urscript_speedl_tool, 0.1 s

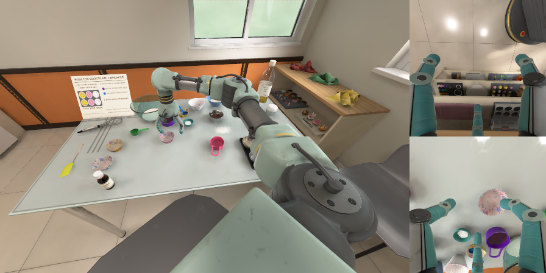R -159 456 523, 0 100 0, -84 0 54, 91, tips 0 -54 146, 46 27 146, -47 27 147. L -504 406 -447, 0 100 0, 77 0 64, 142, tips 0 82 147, 71 -41 147, -71 -41 147. Base. Head -40 45. Camera 546, 0 70 71, 100 0 0

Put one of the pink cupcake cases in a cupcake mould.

speedl(in_tool([0.022, 0.037, 0.002, 0.00, 0.00, 0.00]), a=5) # right
rq_move(90) # right
set_thumb([0.000, 0.000, 0.000]) # right
set_index([0.000, 0.000, 0.000]) # right
set_middle([0.000, 0.000, 0.000]) # right
speedl(in_tool([0.001, -0.005, 0.004, 0.00, 0.00, 0.00]), a=5) # left
rq_move(0) # left
set_thumb([0.000, 0.000, 0.000]) # left
set_index([0.000, 0.000, 0.000]) # left
set_middle([0.000, 0.000, 0.000]) # left
set_base([0.000, 0.000, 0.00])
set_head([0.00, 0.00])
